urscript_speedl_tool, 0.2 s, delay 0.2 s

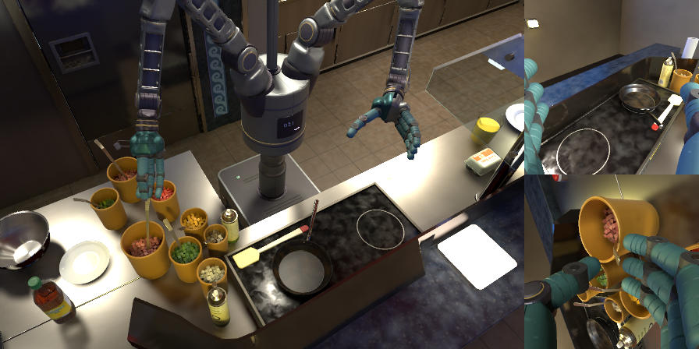R -445 1216 933, -3 70 -71, -6 71 70, 32, tips 0 -31 232, 37 29 235, 0 29 235, -37 29 235. L 450 1074 1070, -34 7 -94, -94 -2 34, 202, tips 0 120 232, 37 -117 234, 0 -117 234, -37 -117 234. Camera 2359, 0 77 64, 100 0 0

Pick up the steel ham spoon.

speedl(in_tool([-0.001, 0.001, 0.047, 0.00, 0.00, 0.00]), a=5) # right
rq_move(231) # right
set_thumb([0.000, -0.005, 0.001]) # right
set_index([0.000, -0.003, -0.001]) # right
set_middle([0.000, -0.003, -0.001]) # right
set_ring([0.000, -0.003, -0.001]) # right
speedl(in_tool([0.000, 0.000, 0.000, 0.00, 0.00, 0.00]), a=5) # left
rq_move(0) # left
set_thumb([0.000, 0.000, 0.000]) # left
set_index([0.000, 0.000, 0.000]) # left
set_middle([0.000, 0.000, 0.000]) # left
set_ring([0.000, 0.000, 0.000]) # left
